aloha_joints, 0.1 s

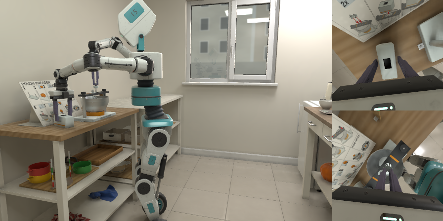R joints 134 26 -113 107 -53 79 154, 384 -91 1102, 0 0 -100, -100 -9 0, 13. L joints 95 32 -106 81 -84 78 3, 537 190 911, 0 1 -100, -70 -71 -1, 74. Torso joints 389. Base. Camera 109 1724 1189, -12 -98 -16, -99 12 0
[1.661, 0.560, -1.856, 1.407, -1.460, 1.355, 0.050, 0.58, 2.333, 0.457, -1.981, 1.865, -0.926, 1.386, 2.683, 0.10, 0.389, 0.000, 0.000, 0.000]

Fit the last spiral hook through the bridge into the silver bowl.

[1.662, 0.560, -1.855, 1.407, -1.460, 1.355, 0.050, 0.58, 2.298, 0.456, -2.008, 1.903, -0.971, 1.328, 2.707, 0.00, 0.389, 0.000, 0.000, 0.000]
